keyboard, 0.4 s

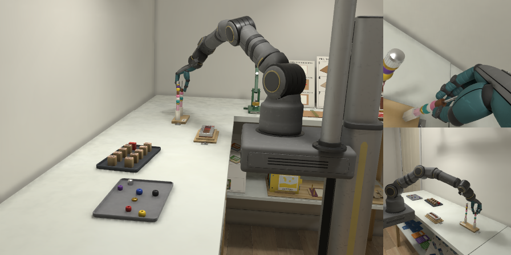R -32 242 1755, 0 100 0, -85 0 52, 10, tips 13 28 105, 21 51 106, 5 50 106. Base. Camera 1174, 1 23 97, 100 -3 0

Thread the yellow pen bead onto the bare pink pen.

> z8 thumb 0 -5 0 index -1 2 -1 middle 0 4 0
